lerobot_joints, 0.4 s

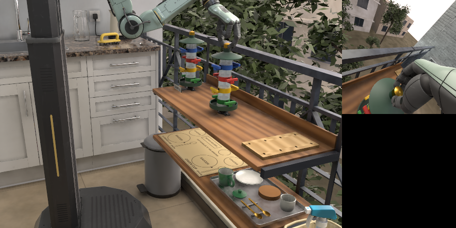R joints -1 14 110 -28 -97 41, 614 -77 310, 1 0 -100, 64 -77 0, 20, tips 19 36 148, 31 76 150, 8 75 149, -13 52 68. Torso joints 831. Base. Camera 78 -1511 570, 19 91 -36, 98 -20 1
{"j1.pos": -0.6, "j2.pos": 14.0, "j3.pos": 110.0, "j4.pos": -28.2, "j5.pos": -97.4, "j6.pos": 40.9, "grip.pos": 18, "thumb_x.pos": 19.1, "thumb_y.pos": 36.2, "thumb_z.pos": 148.0, "index_x.pos": 31.1, "index_y.pos": 75.8, "index_z.pos": 149.6, "middle_x.pos": 7.8, "middle_y.pos": 75.3, "middle_z.pos": 149.1, "ring_x.pos": -13.3, "ring_y.pos": 52.2, "ring_z.pos": 67.6, "t1.pos": 830.6, "forward.pos": 0.0, "left.pos": 0.0, "turn_left.pos": 0.0}

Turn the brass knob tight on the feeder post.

{"j1.pos": -4.7, "j2.pos": 20.7, "j3.pos": 100.1, "j4.pos": -40.1, "j5.pos": -110.4, "j6.pos": 66.0, "grip.pos": 5, "thumb_x.pos": 21.2, "thumb_y.pos": 52.6, "thumb_z.pos": 143.3, "index_x.pos": 29.6, "index_y.pos": 68.2, "index_z.pos": 147.0, "middle_x.pos": 7.7, "middle_y.pos": 69.0, "middle_z.pos": 146.2, "ring_x.pos": -13.3, "ring_y.pos": 52.3, "ring_z.pos": 67.7, "t1.pos": 830.7, "forward.pos": 0.0, "left.pos": 0.0, "turn_left.pos": 0.0}
